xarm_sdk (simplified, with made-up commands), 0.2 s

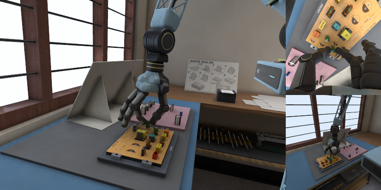R 543 200 84, 5 4 -100, 79 61 6, 10, tips 0 -19 175, 30 94 176, 0 15 177, -30 95 176. Base. Camera 346 827 330, 33 -92 -23, -94 -35 6
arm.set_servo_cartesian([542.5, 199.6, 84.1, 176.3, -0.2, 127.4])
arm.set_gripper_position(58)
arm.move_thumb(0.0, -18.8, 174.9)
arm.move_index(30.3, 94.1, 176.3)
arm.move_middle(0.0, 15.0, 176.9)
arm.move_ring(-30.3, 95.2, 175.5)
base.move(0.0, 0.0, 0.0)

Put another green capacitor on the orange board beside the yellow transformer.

arm.set_servo_cartesian([543.7, 214.7, 80.9, 175.8, 0.3, 136.9])
arm.set_gripper_position(0)
arm.move_thumb(0.0, -11.7, 172.4)
arm.move_index(30.3, 94.0, 176.3)
arm.move_middle(0.0, 3.2, 171.9)
base.move(0.1, 0.0, 0.0)
